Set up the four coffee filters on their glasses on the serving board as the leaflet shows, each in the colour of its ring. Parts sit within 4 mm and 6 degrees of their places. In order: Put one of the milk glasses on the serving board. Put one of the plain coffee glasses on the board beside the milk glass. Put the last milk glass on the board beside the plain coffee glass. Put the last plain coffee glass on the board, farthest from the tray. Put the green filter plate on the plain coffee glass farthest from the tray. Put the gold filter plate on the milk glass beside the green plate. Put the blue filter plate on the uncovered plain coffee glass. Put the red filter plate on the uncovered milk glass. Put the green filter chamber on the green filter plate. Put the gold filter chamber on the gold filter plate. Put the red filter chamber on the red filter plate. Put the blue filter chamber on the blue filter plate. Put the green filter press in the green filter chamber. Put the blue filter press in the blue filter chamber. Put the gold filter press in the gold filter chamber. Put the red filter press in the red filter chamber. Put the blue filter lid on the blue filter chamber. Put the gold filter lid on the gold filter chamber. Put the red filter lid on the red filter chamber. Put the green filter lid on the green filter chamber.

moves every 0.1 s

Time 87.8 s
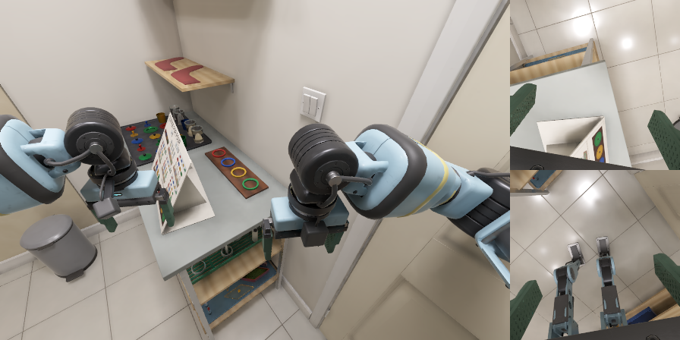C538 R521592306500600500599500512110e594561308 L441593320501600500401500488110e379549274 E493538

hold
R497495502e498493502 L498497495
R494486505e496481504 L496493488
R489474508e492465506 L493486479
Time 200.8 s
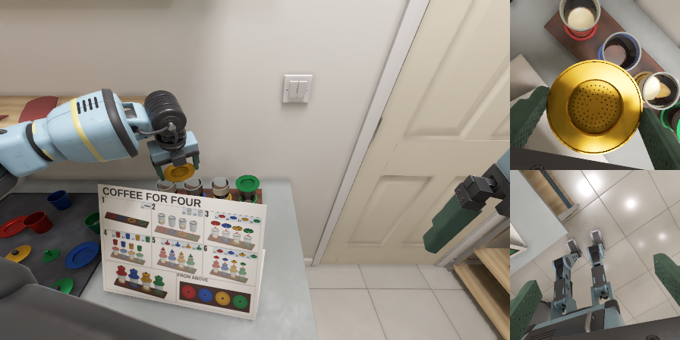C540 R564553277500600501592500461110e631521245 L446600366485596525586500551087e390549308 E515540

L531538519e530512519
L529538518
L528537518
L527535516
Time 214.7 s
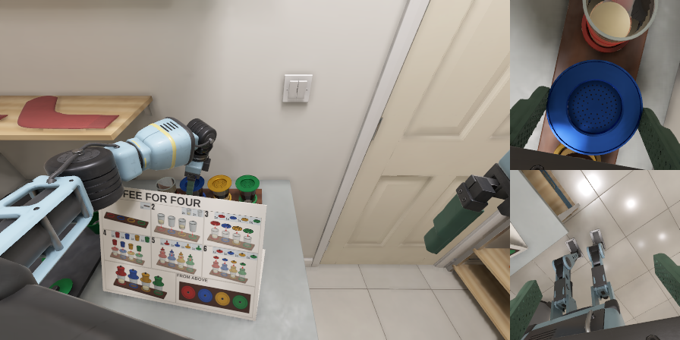C540 R564553277500600501592500461110e631521244 L444631387470595500500500600086e424563320 E515540

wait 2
L500501500
L500501499
hold
L500502500
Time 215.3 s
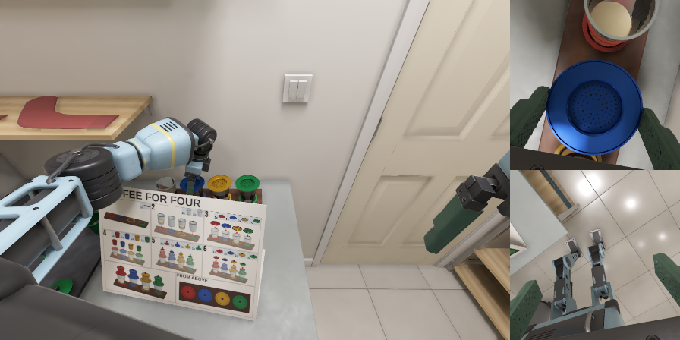C540 R564553277500600501592500461110e630521244 L444631387470595500500500600086e424563320 E515540

hold
hold
L500502500500500500513
hold
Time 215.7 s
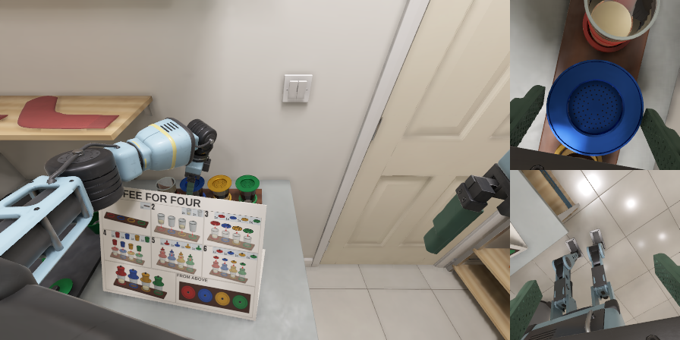C540 R564553277500600501592500461110e631521244 L444632387470595500500500600094e424563320 E515540

hold
hold
L500499500
hold
hold
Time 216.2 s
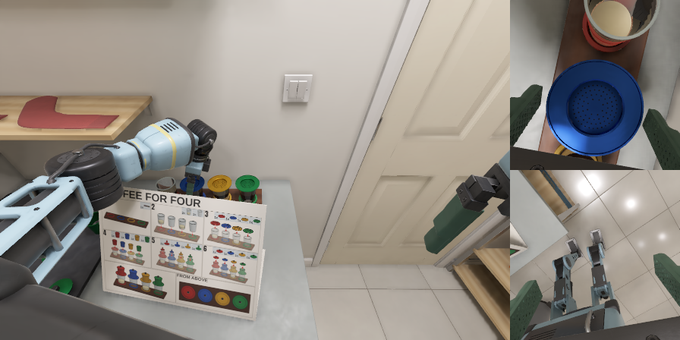C540 R564553277500600501592500461110e631521244 L444632386470595500500500600099e424563320 E515540

L500491500500501500500
L500481499500503500505
L502468497500507502500
L504459493500512504500
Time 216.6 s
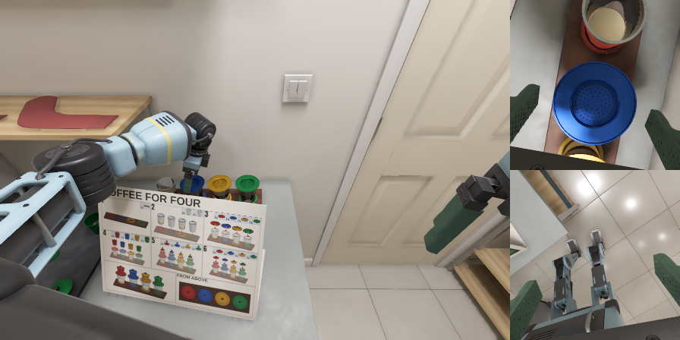C540 R564553277500600501592500461110e631521244 L444626386470595501503500600104e421559320 E515540

L502455487501515505500
L497455482501515505500
L489457478500515503500
L483460476499515500500
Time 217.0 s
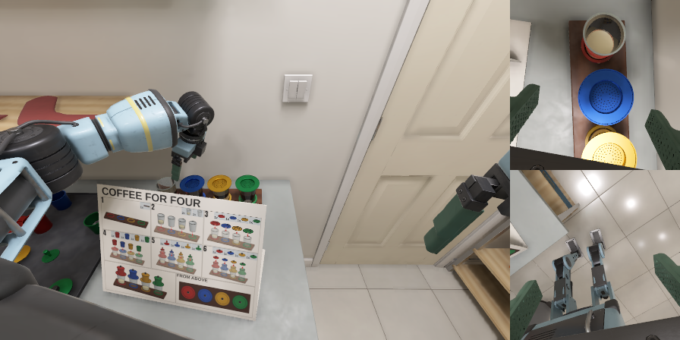C540 R564553277500600501592500461110e630521244 L444606380464593510526499597104e408550317 E515540

L477464474499515498500
L474467472498515498500
L472471470498514498500e458486473
L472474468498514498500
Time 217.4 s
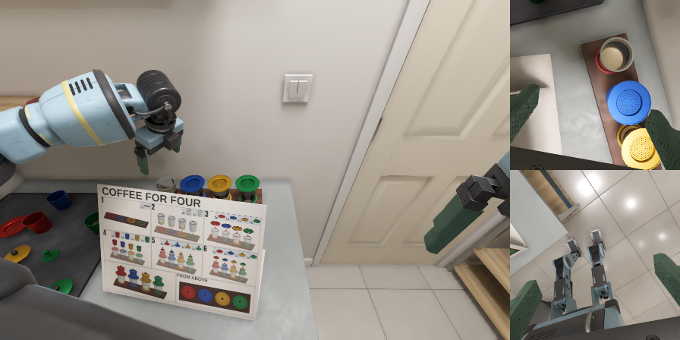C540 R564553277500600501592500461110e631521244 L434590368469594517547500588104e389543307 E515540

L471479465499513499500
L470485463500512501500
L468493463500511502500
L466499464501509502500
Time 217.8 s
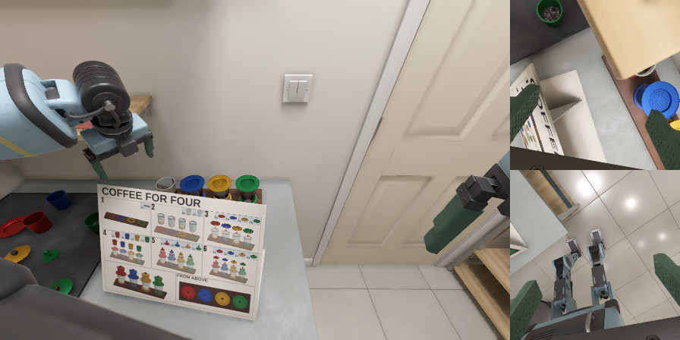C540 R564553277500600501592500461110e631521244 L419582350473594523565500576104e373543291 E515540

L461502468503506503500
L457504474503503505500
L453506484503500505500
L450508494503497503500
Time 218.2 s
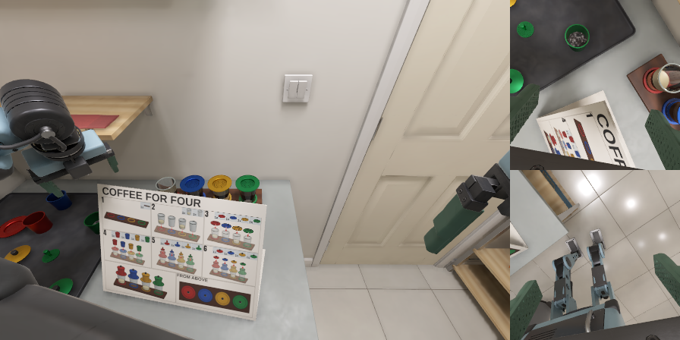C540 R564553277500600501592500461110e631521244 L401583339469590530570500572104e361545271 E515540

L450513499502495502500
L452519500501495502500
L455524499501496501500
L457527497500496500500e494504476
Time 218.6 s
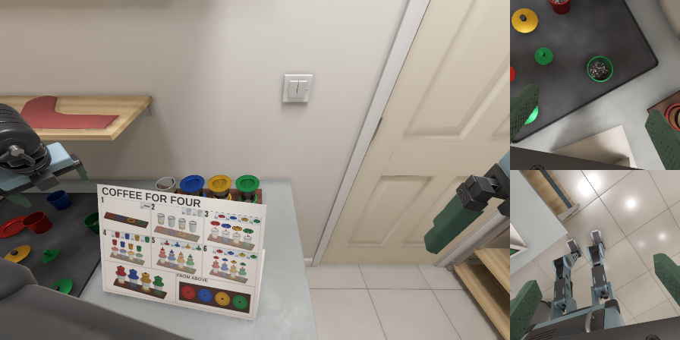C540 R564553277500600501592500461110e631521244 L382590339466589530565500576104e357546257 E515540

L458529495500496500500e496505478
L459531494500497500500
L459532493500497500500
L460529493500497500500
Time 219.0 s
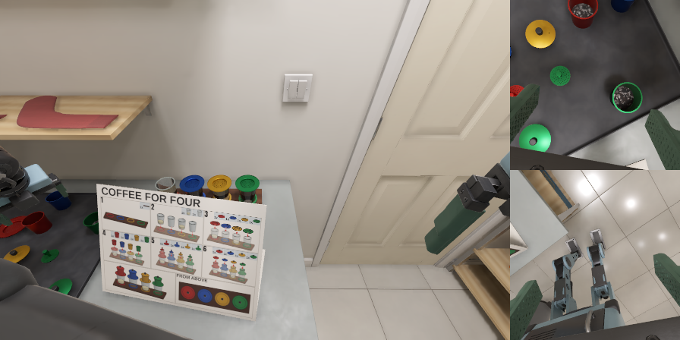C540 R564553277500600501592500461110e631521244 L360605336464589527560500580104e355547248 E515540

L462530493500497500500
L464529493500497500500
L472523494500498500500
L481516495
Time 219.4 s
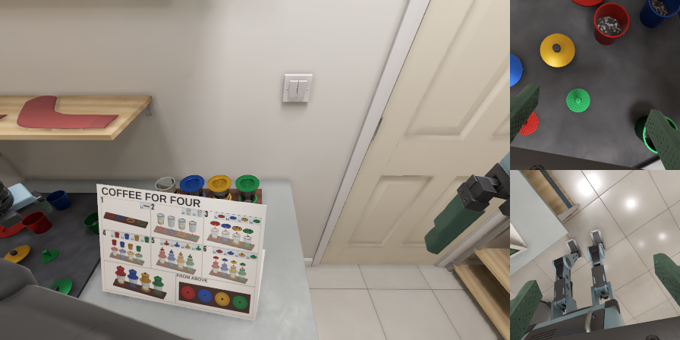C540 R564553277500600501592500461110e631521244 L345617333463590525557500582104e355546245 E515540

L491508497
hold
hold
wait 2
B500501501
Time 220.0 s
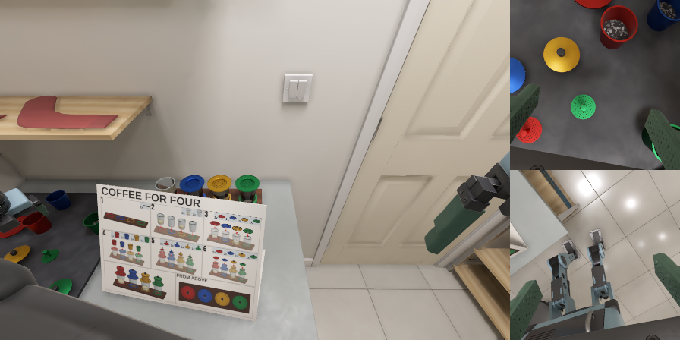C540 R564553277500600501592500461110e630521244 L343619332463589526557500582104e355546245 E515540

B501505504
B503510507
B505516511
B506521515
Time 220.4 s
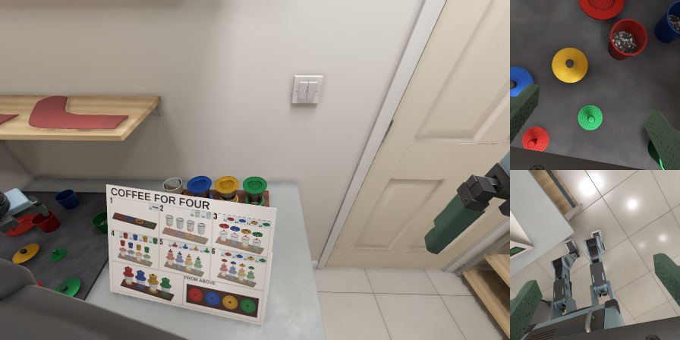C540 R564553277500600501592500461110e631521243 L343619332463589526557500582104e356546245 E515540

B507525518
L499501500 B508529521
B509532523
B510533524
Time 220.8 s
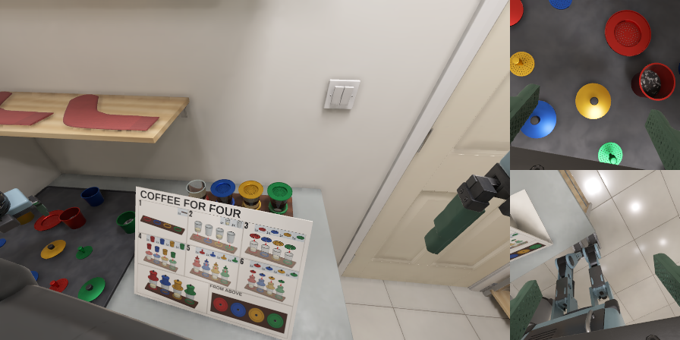C540 R564553277500600501592500461110e632521242 L343619332463589526557500582104e357546245 E515540

B510535525
B510536526
B510536526
B510534525
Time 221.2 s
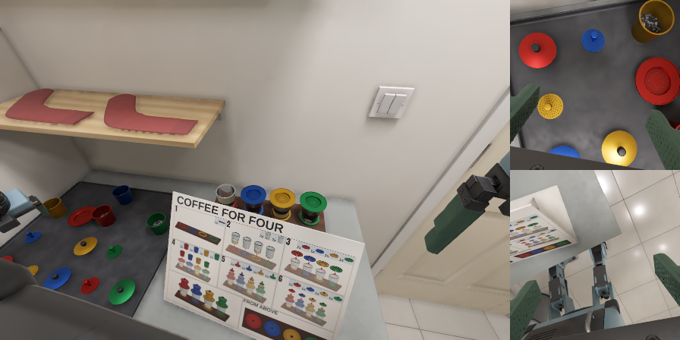C540 R564553277500600501592500461110e633521242 L343619332463589526557500582104e357546245 E515540

B509532524
B508530522
B507527519
B507523517
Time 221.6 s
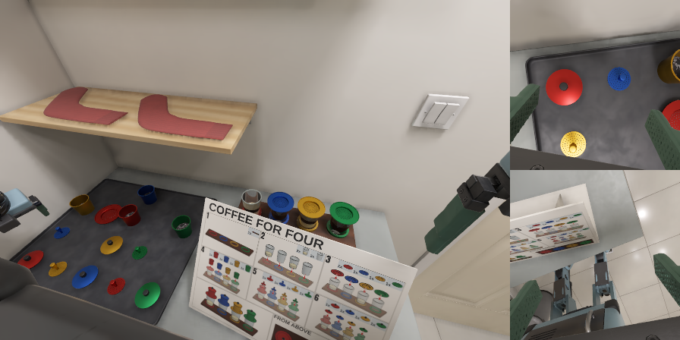C540 R564553277500600501592500461110e632521243 L343619332463589526557500582104e356546245 E515540

B505518514
B504513510
B502507505
hold
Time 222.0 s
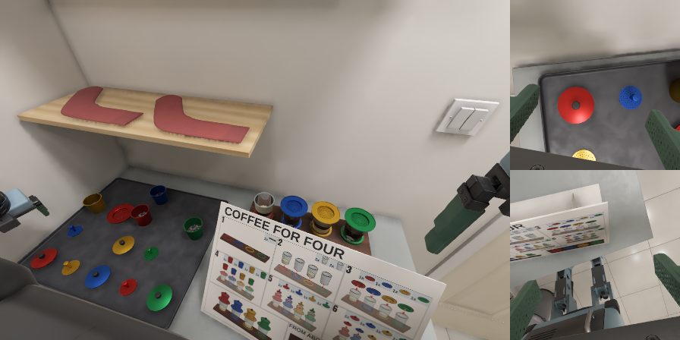C540 R564553277500600501592500461110e631521244 L343619332463590526557500582104e355546245 E515540

hold
hold
hold
hold
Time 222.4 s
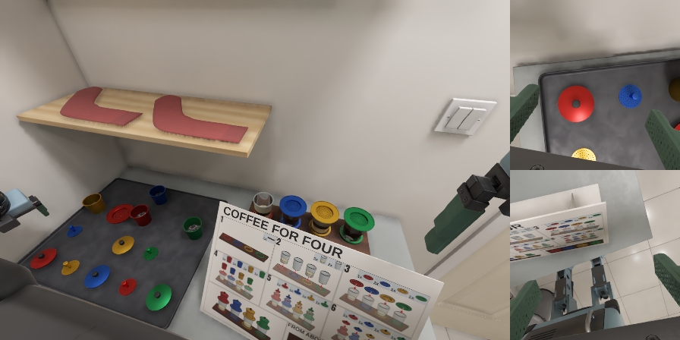C540 R564553277500600501592500461110e630521244 L343619332463589526557500582104e355546245 E515540

hold
Le500495501
L500499500e500490502
Le501488505
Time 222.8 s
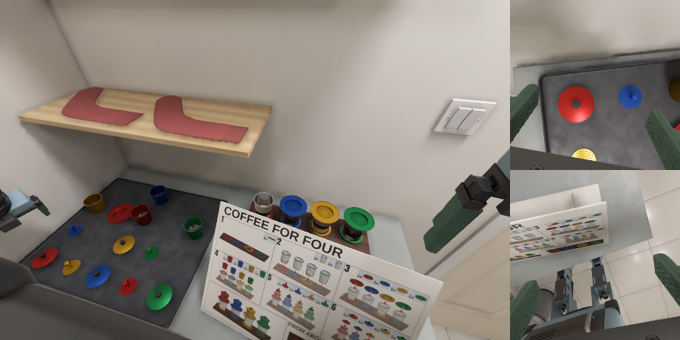C540 R564553277500600501592500461110e631521245 L343619333463589526557500582104e355545246 E515540

hold
Le501491503
Le501488504
L500500500e501490504
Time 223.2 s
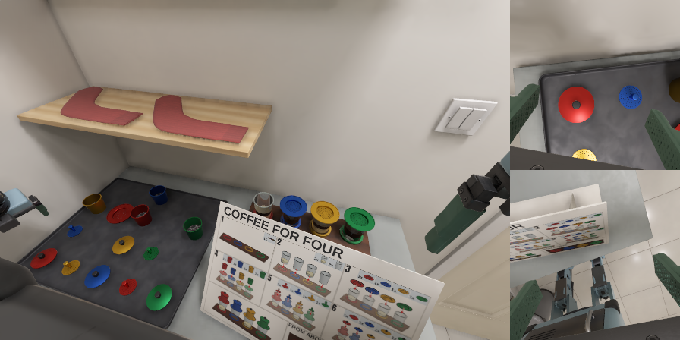C540 R564553277500600501592500461110e630521244 L343619332463590526557500582104e355540247 E515540

Le502490506
Le502489505
Le502489505
L500498500
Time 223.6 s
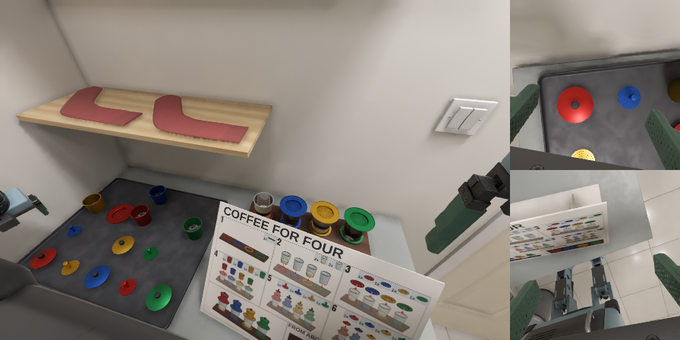C540 R564553277500600501592500461110e630521244 L343619332464590525557500582104e356535249 E515540

L500500500e502490505
Le503487506
Le503488506
Le503489506
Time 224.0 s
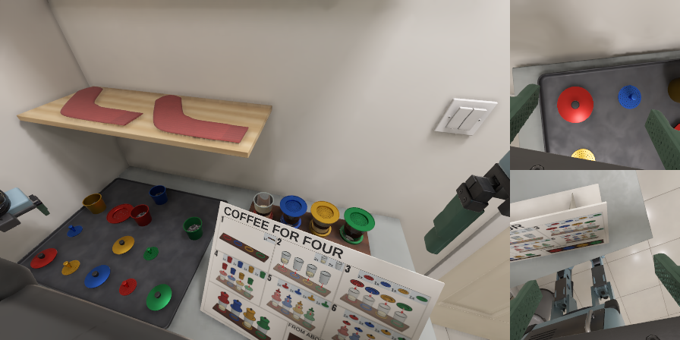C540 R564553277500600501592500461110e630521244 L343619332464590525557500582104e357531252 E515540

L500499501e504487507
L500500501500501501500e504488507
Le504490507
Le505488507
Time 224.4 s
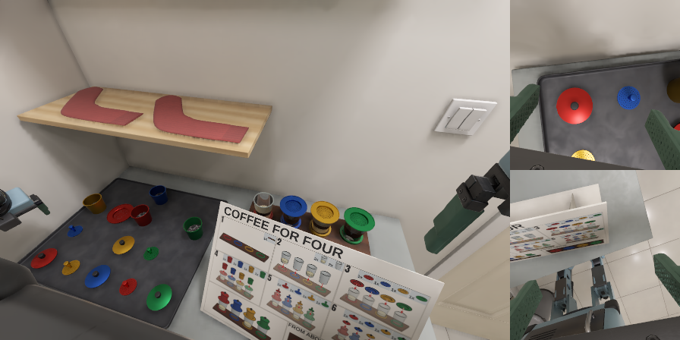C540 R564553277500600501592500461110e630521244 L343619332463589525557500582104e359526255 E515540

hold
L501499500
hold
hold
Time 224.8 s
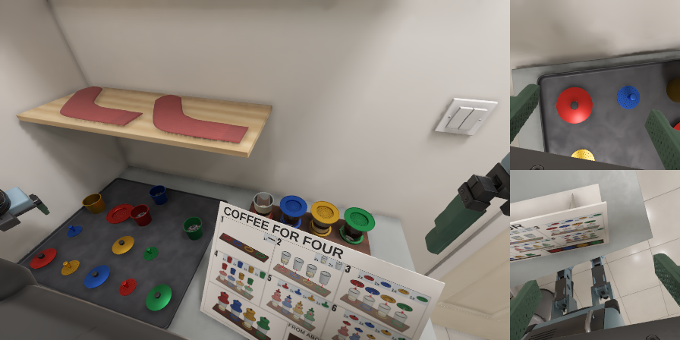C540 R564553277500600501592500461110e630521244 L343619332463589526557500582104e360523256 E515540

L503499503500503499500
L506498508500507499500
L509496512500512500500
L513496515499515499500
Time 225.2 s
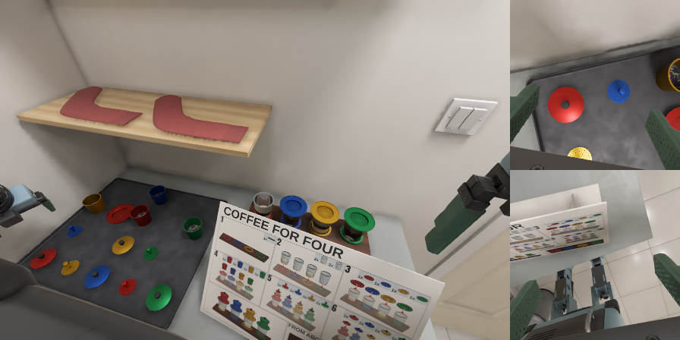C540 R564553277500600501592500461110e630521244 L346618336468590530568500574104e360524256 E515540

L514496517499517499500
L514497517500518500500
L514498517500518500500
L514499516500517500500
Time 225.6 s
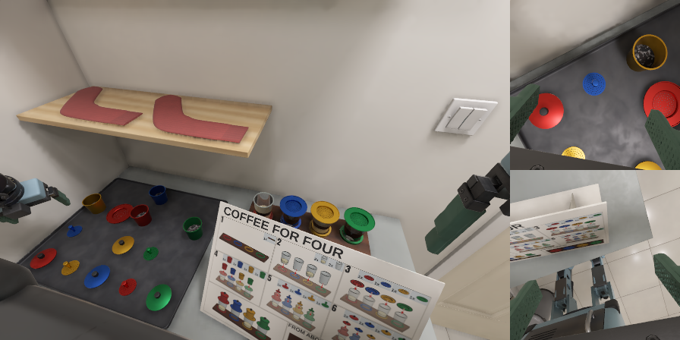C540 R564553277500600501592500461110e630521244 L352617344477590537585500553104e359526257 E515540

L514500516501517501500
L515502517502517501500
L516504518503517501500
L517506519504517501500
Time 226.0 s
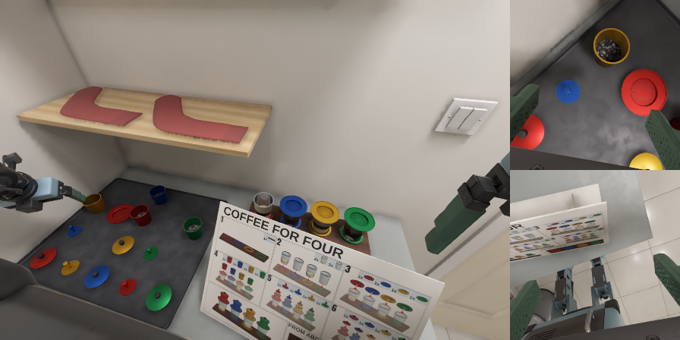C540 R564553277500600501592500461110e630521244 L359618352487588545596500529104e359530259 E515540

L518509519505517501500
L519512520505517501500
L521514521508515501500
L523517521510514500500
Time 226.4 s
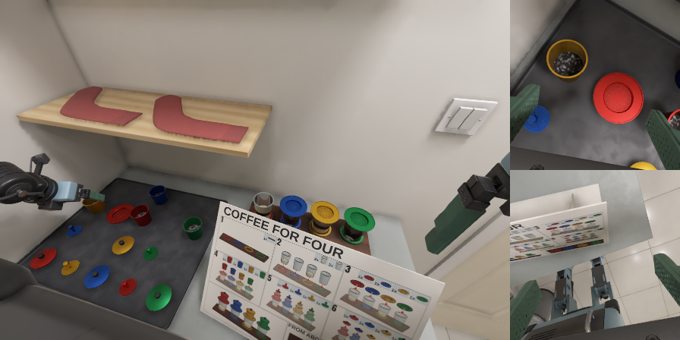C540 R564553277500600501592500461110e630521244 L368623360498583556600500504104e358538263 E515540

L523521520511513500500
L521524519512513500500
L518531517510514499500
L515535514508514499500
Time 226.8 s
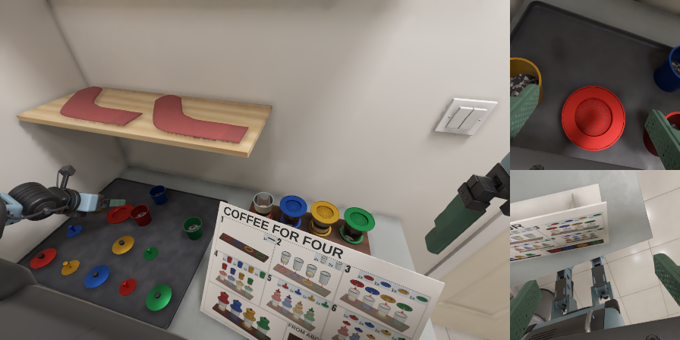C540 R564553277500600501592500461110e630521244 L376634368510574566599500486104e359551267 E515540

L509531509505510499500
L503522505503507499500
L500511502
hold
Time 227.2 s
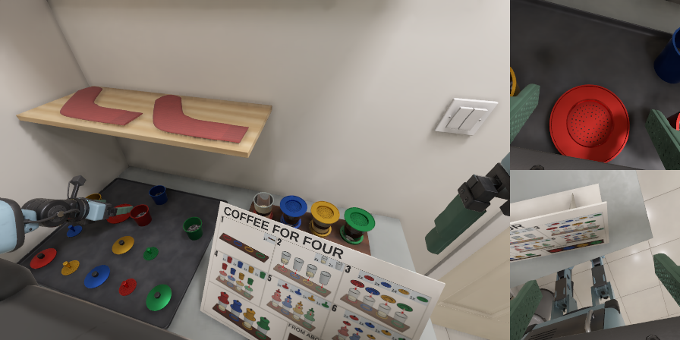C540 R564553277500600501592500461110e630521244 L379644370518570569597500475104e362561269 E515540

hold
hold
L501509499
L502518498
L502519499
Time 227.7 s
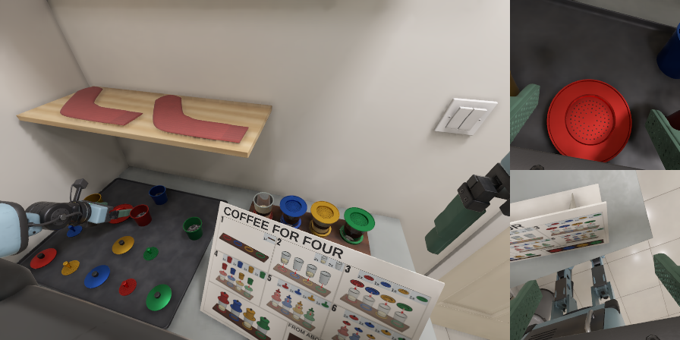C540 R564553277500600501592500461110e630521244 L379648370518570569597500475104e362564270 E515540

L501515500
L500508500
L500503500
hold
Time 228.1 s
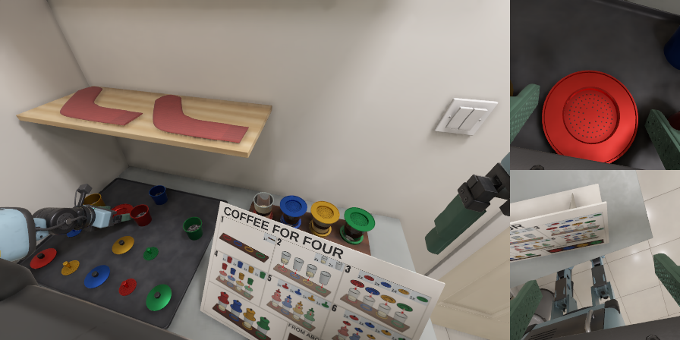C540 R564553277500600501592500461110e630521244 L379652370518570569597500475104e363567270 E515540

L499500500500500500460
L500500500500500500460
L500500500500500500460
L500500500500500500460
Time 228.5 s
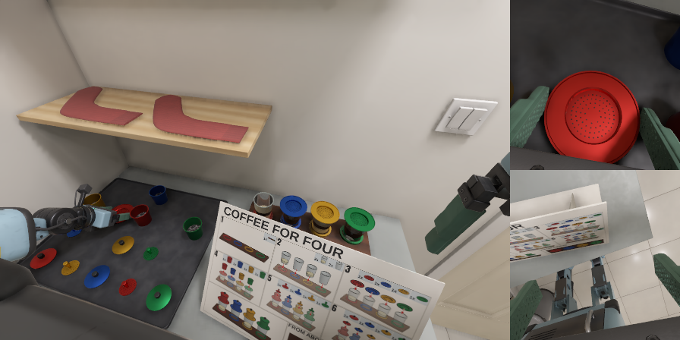C540 R564553277500600501592500461110e630521244 L379652370518570569597500475088e363567270 E515540

L500500500500500500490
L500500500500500500490
L500500500500500500490
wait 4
L500491500
L500480499500501500500
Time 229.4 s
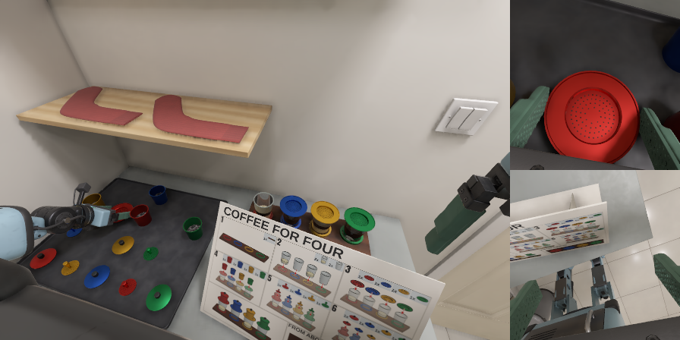C540 R564553277500600501592500461110e631521244 L379649370518570569597500475087e363566270 E515540

L502466498500504500500
L506458496500506500500
L518458491500509500500
L531463486500512500500
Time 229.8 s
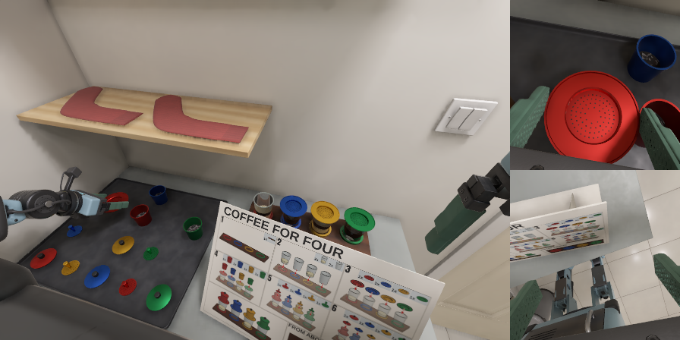C540 R564553277500600501592500461110e630521244 L384632367525570567593500464087e360552267 E515540

L541471485500514500500
L548479486500515500500
L552487488500515500500
L554491491499516500500
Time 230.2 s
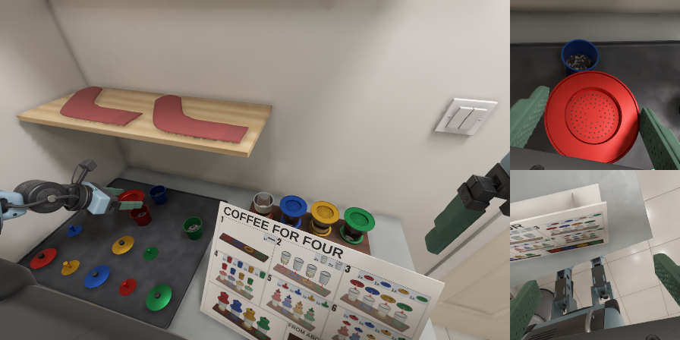C540 R564553277500600501592500461110e630521244 L406623361539570559583501444087e359546266 E515540

L554495495499516499500
L554498498500516499500
L554500501500516500500
L554501502500516500500e514536519
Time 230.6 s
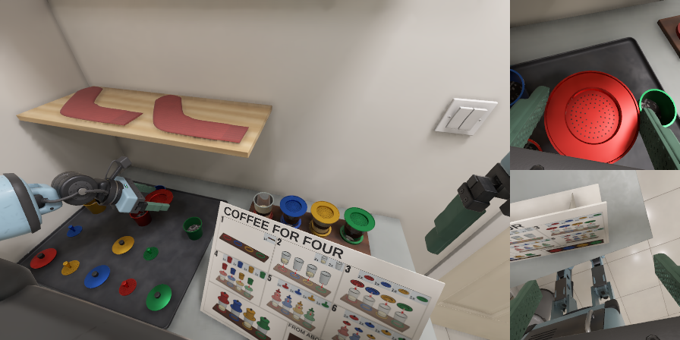C540 R564553277500600501592500461110e631521244 L430622361553570547567500426087e362559270 E515540

L554502504500516500500
L553503504500516500500
L552506504500516500500
L551505505500515500500
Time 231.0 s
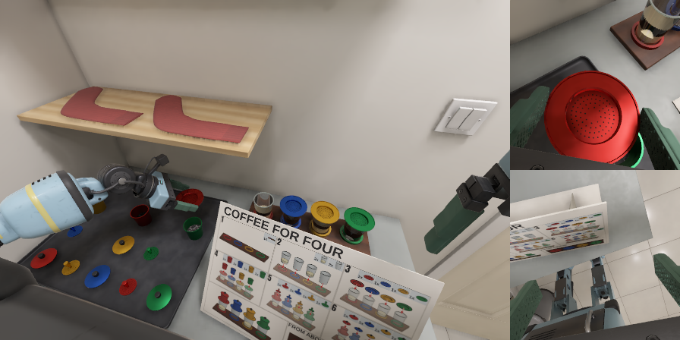C540 R564553277500600501592500461110e630521244 L453624363563570533546500411087e371575281 E515540

L552505506500515500500
L552505506500516500500
L552503505500516500500
L551501505500516500500
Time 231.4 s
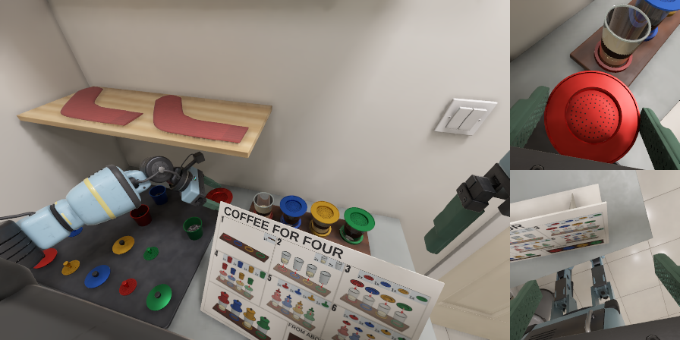C540 R564553277500600501592500461110e630521244 L477626365569570516523500403087e388585294 E515540

L550498504500516500500
L548496503500515500500
L537496503500512500500
L525497502500508500500
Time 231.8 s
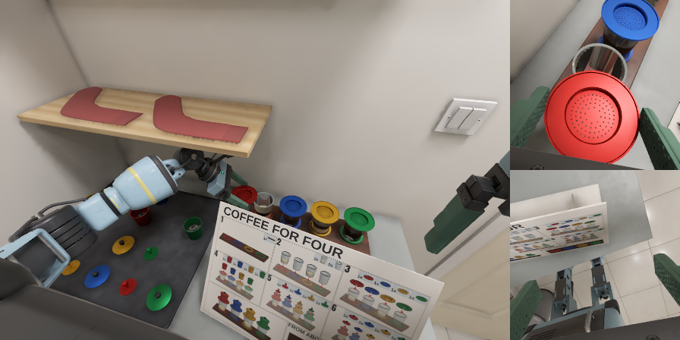C540 R564553277500600501592500461110e630521244 L495624367571570502502500400087e406587305 E515540

L512498501
hold
hold
hold
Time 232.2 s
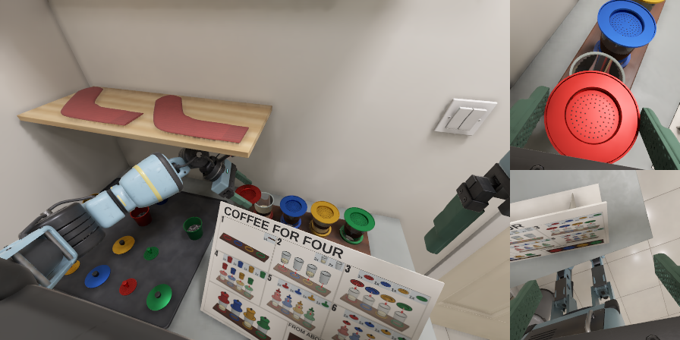C540 R564553277500600501592500461110e631521244 L497624367571570501501500400087e409587307 E515540

L509501500
L518501501
L524502501
L525503501
